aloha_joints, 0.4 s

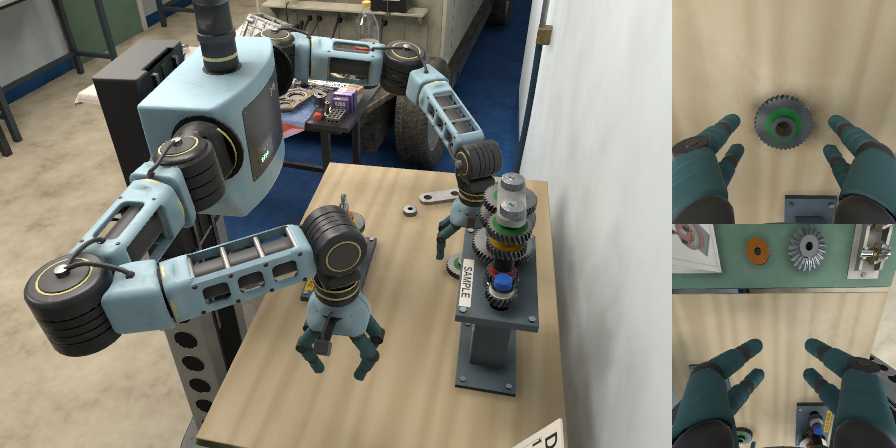R joints 96 100 -93 132 -89 93 34, 319 -385 168, 0 0 -100, -100 5 0, 43, tips 19 -30 131, 19 29 131, -19 30 131, -19 -30 131. L joints 83 16 -101 76 -93 76 58, 501 33 48, 0 0 -100, 100 -5 0, 91, tips 19 54 131, 19 -54 131, -19 -54 131, -19 54 131. Torso joints 728. Base. Camera 450 -926 828, -18 78 -60, 98 19 -5
[1.453, 0.278, -1.756, 1.326, -1.621, 1.332, 1.019, 0.82, 0.019, 0.054, 0.131, 0.019, -0.054, 0.131, -0.019, -0.054, 0.131, -0.019, 0.054, 0.131, 1.678, 1.752, -1.623, 2.298, -1.552, 1.626, 0.593, 0.39, 0.019, -0.030, 0.131, 0.019, 0.029, 0.131, -0.019, 0.030, 0.131, -0.019, -0.030, 0.131, 0.728, 0.000, 0.000, 0.000]

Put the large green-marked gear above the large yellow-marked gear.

[1.436, 0.270, -1.766, 1.314, -1.634, 1.311, 1.020, 0.77, 0.019, 0.048, 0.132, 0.019, -0.050, 0.131, -0.019, -0.050, 0.131, -0.019, 0.050, 0.131, 1.678, 1.751, -1.623, 2.297, -1.551, 1.626, 0.593, 0.39, 0.019, -0.030, 0.131, 0.019, 0.030, 0.131, -0.019, 0.030, 0.131, -0.019, -0.031, 0.131, 0.728, 0.000, 0.000, 0.000]
